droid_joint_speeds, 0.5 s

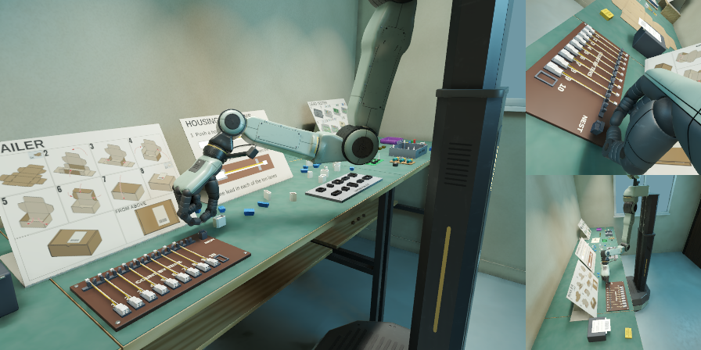R joints -43 6 101 21 -77 -35, 386 408 822, 0 0 -100, 19 98 0, 0, tips 22 46 129, 25 66 131, 8 53 77, -13 51 68. Torso joints 674. Base. Camera -208 944 1157, 57 -78 -26, -81 -59 -2

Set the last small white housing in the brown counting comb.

[-0.08, -0.05, 0.00, -0.04, 0.07, 0.06, 1.00, 0.000, 0.000, 0.000, 0.000, 0.000, 0.000, 0.000, 0.000, 0.000, 0.000, 0.000, 0.000, 0.000, 0.000, 0.000, 0.000]
